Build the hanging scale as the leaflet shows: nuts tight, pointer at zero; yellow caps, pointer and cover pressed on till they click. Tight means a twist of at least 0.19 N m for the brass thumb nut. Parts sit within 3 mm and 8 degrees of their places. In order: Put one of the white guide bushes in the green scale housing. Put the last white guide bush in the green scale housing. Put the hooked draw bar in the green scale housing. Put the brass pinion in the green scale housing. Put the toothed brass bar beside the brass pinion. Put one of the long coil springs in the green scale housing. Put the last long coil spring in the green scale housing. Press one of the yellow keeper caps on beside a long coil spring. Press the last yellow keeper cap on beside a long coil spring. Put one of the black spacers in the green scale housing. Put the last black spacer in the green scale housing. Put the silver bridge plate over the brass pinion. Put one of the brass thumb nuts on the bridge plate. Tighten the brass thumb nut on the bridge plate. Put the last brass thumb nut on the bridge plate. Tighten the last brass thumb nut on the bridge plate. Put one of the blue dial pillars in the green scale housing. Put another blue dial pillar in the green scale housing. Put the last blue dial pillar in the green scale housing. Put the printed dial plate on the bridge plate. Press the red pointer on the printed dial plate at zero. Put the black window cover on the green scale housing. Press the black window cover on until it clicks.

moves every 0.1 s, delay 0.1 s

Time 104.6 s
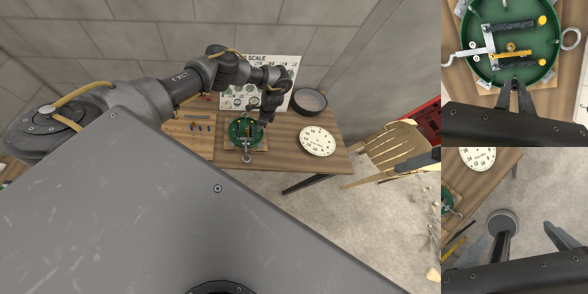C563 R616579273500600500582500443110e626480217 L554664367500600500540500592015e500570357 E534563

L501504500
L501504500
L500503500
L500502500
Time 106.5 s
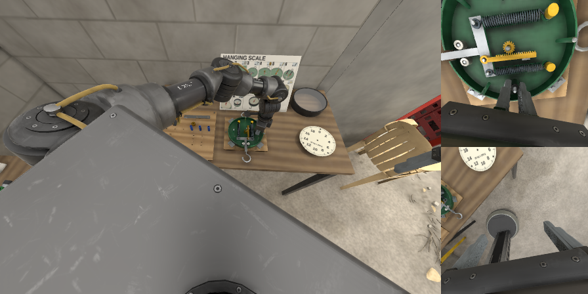C563 R616579273500600500582500443110e626480217 L555674367500600500540500592015e503576352 E534563

L499500500500500500505
hold
hold
hold
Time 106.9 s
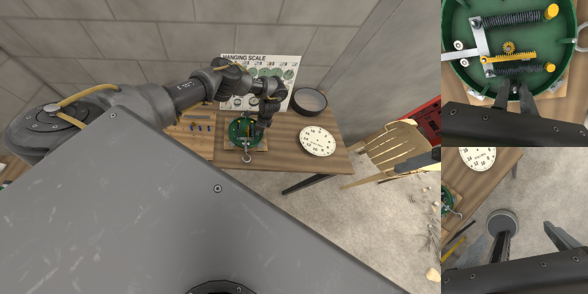C563 R616579273500600500582500443110e626480217 L554674367500600500540500592020e503576352 E534563

L500496499
L501491500
L500484500
L497479499
L484474497
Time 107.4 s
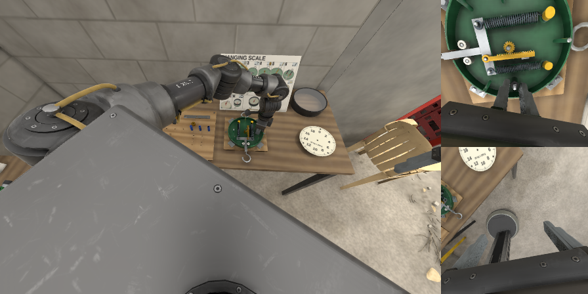C563 R616579273500600500582500443110e626480217 L554671367500600500540500592020e502574354 E534563

L468474496500500500506e461482528
L454482493e450488529
L446492492
L443499491e446496520
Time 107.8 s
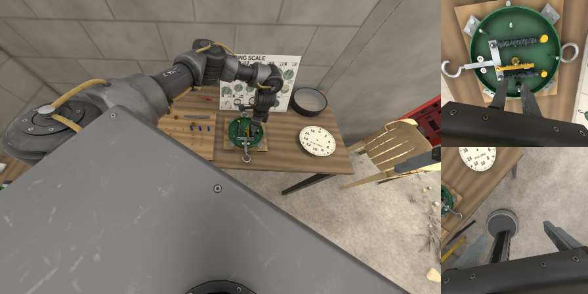C563 R616580273500600500582500443110e625480217 L544661365500600501540499592026e488568363 E534563

L443501491e448491517
L444501490
L443501490
L442500490
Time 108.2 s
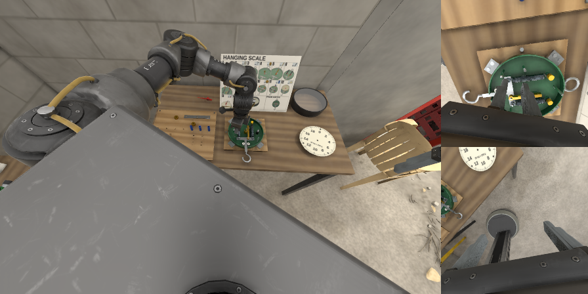C563 R616580273500600500582500443110e626480217 L521661362500600501540499592026e467566370 E534563

L442500491
L444500491
L444501490
L444500490
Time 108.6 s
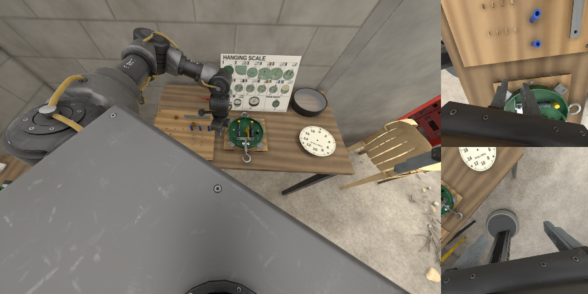C563 R616580273500600500582500443110e626480217 L498661358500600501540499592026e446566372 E534563

L444500491e447493491
L443500491
L444500490
L444500490
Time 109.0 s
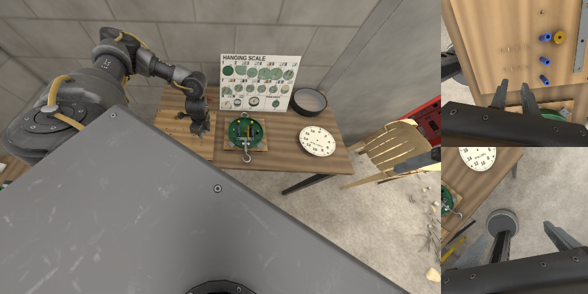C563 R616580273500600500582500443110e626480217 L475661354500600501540499592026e423564368 E534563

L444500491
L444501491
L444500491
L444500490
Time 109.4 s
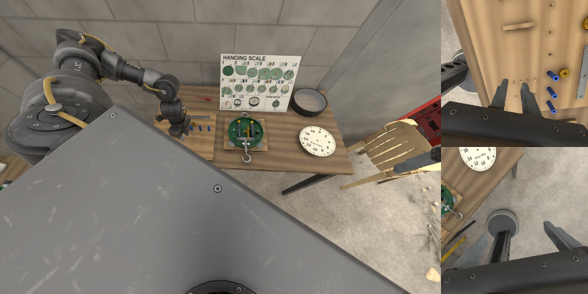C563 R616580273500600500582500443110e626480217 L453662351500600500540500592026e401561359 E534563

L444500490
L444500491
L444500491
L444502491
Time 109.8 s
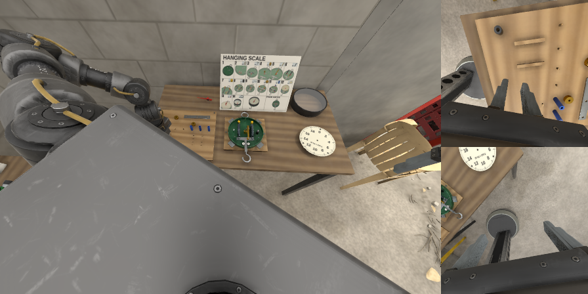C563 R616580273500600500582500443110e626480217 L431662347500600500540500592026e381554344 E534563

L447507491
L460516494
L475523496
L489520498
